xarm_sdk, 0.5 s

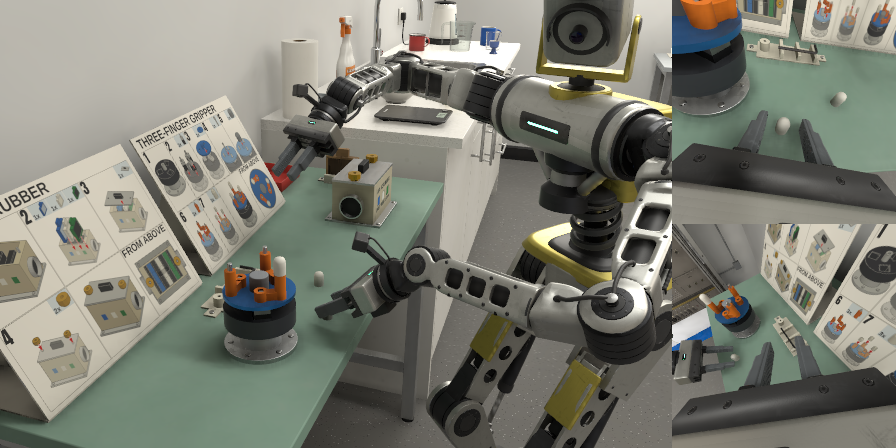R 472 -286 205, 75 33 -57, 39 -92 0, 30. L 479 -66 30, 47 -68 -56, -82 -57 0, 45. Base. Camera 907 828 603, -40 -83 -39, -90 43 1
right.set_servo_cartesian([472.0, -285.7, 204.8, -179.6, -55.0, 23.0])
right.set_gripper_position(235)
left.set_servo_cartesian([479.0, -65.7, 30.1, -179.9, -55.9, -55.5])
left.set_gripper_position(347)
base.move(0.0, 0.0, 0.0)

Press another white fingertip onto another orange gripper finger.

right.set_servo_cartesian([472.1, -285.5, 205.1, -179.6, -55.0, 23.0])
left.set_servo_cartesian([482.9, -70.6, 18.3, -179.8, -55.9, -55.5])
